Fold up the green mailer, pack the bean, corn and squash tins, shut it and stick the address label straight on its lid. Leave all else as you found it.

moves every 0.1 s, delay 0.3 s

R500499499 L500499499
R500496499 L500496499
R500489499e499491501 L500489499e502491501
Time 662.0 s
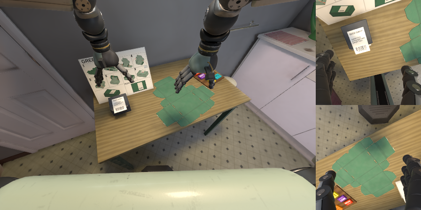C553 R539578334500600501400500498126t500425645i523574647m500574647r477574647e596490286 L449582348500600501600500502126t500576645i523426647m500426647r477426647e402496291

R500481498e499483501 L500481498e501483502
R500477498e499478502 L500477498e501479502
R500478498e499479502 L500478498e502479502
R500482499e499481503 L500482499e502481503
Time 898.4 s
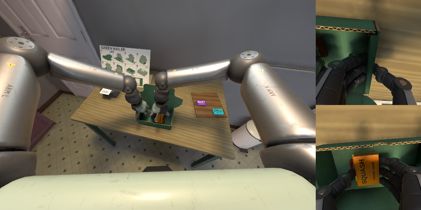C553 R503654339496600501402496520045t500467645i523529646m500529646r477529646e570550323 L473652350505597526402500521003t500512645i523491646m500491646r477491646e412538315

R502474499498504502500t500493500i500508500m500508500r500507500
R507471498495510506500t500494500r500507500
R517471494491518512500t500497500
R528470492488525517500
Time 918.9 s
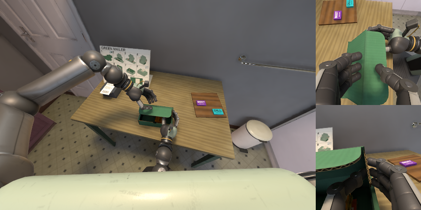C553 R520638333525498597597501475000t500490645i523505646m500507647r477509645e559636217 L493615337564577492481505402026t500523645i523479646m500479646r477479646e387569301

L501510495
L500506496
hold
hold
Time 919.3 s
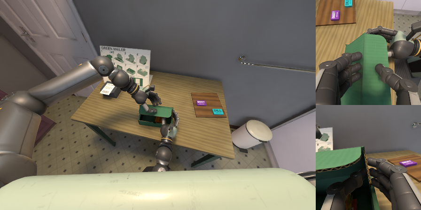C553 R520639333525498597597501476000t500490644i523505646m500507647r477509645e560636217 L496619336564576492481505402026t500523645i523479646m500479646r477479646e389571302

Rt500504498i500499500m500497498r500498499
R500499499t500501500m500499500r500499500
R501499498t500499500i500501500m500501500r500501500
hold
R501499498t500499500i500501500m500501500r500502500 Lr500502500
R501499497t500499500i500502500m500501500 Lr500502501
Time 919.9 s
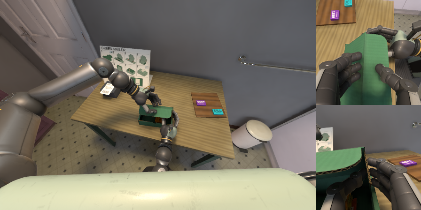C553 R520639333524498597597501476000t500490645i523506646m500508647r477509645e560636217 L496619335564576492481506402026t500523645i523479646m500479646r477478646e388572301

R500499490t500496500i500504500m500504500r500505500
R499499483t500491500i500510501m500510500r500509501
R499499477t500488499i500513500m500513499r500513501 Lr500502500
R500499475t500490500i500512501m500512500r500512502
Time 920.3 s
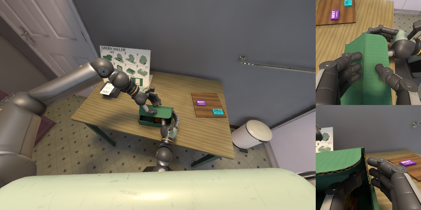C553 R520639331524498597597501476004t500487645i523508646m500509647r477511645e560635215 L496620335564576492481506402026t500523645i523479646m500479646r477479647e389572301

R502500476500497500500i500508500r500507501
R510500479500493500500m500504500
R532500481501486500500r500499500e563481476
R551500483501479500500i500501500e590461468
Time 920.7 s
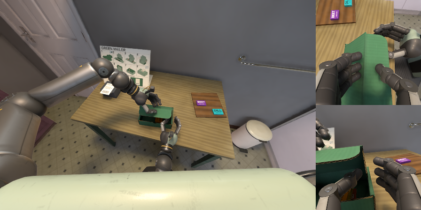C553 R519639322524498597597501476025t500478645i523520647m500521647r477523646e561634210 L496620335564576492481506402026t500523645i523479646m500479646r477479647e389572301

R549499493497472498500i500501500e600448482 Lr500502499
R535499506494467494500e595444505
R525502519492467492500e583447524 L500501499
R519505526492469492500e571451545
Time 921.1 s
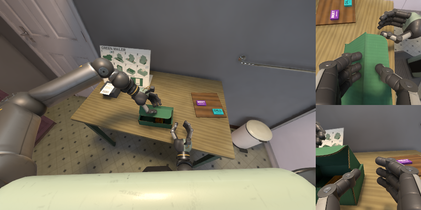C553 R534639315499499600600501501030t500476645i523522647m500523647r477524647e587624200 L496620335564576492481506402026t500523645i523479646m500479646r477479647e389572301

R515507532492468492500e562452563 Lr500501500
R512508537492468491500
R509509540492470491500
R505509539492475492500e508494551
